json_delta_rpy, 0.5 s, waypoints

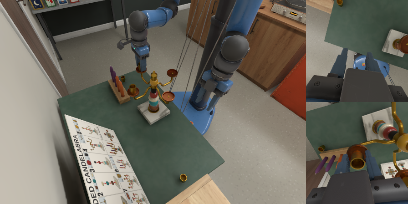R 490 36 1002, 0 0 -100, 3 100 0, 38. L 403 402 1032, 26 4 -97, 17 -98 0, 43. Base. Camera 783 640 1519, -33 -55 -77, -86 51 0

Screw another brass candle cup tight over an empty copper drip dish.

{"right": {"position": {"x": 0.3, "y": 0.1, "z": 0.2}, "rotation": {"roll": 0.1, "pitch": -0.5, "yaw": 6.0}, "grip": 0.21}, "left": {"position": {"x": -0.1, "y": 0.0, "z": 0.0}}}
